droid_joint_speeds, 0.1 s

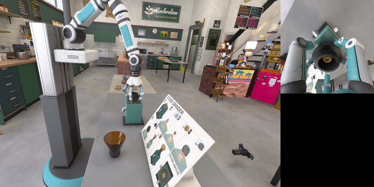R joints 20 45 113 0 22 -17, 496 -163 190, 0 0 -100, 100 -5 0, 75, tips 0 -45 146, 43 -14 146, 26 37 146, -27 37 146, -43 -14 146. Torso joints 871. Base. Camera 497 -1013 521, 5 94 -33, 100 -3 6

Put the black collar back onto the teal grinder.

[0.03, 0.01, -0.01, 0.10, -0.02, 0.36, 0.62, 0.000, 0.000, 0.000, 0.000, 0.000, 0.000, 0.000, 0.000, 0.000, 0.000, 0.000, 0.000, 0.000, 0.000, 0.000, -0.001, 0.000, 0.000, 0.00]
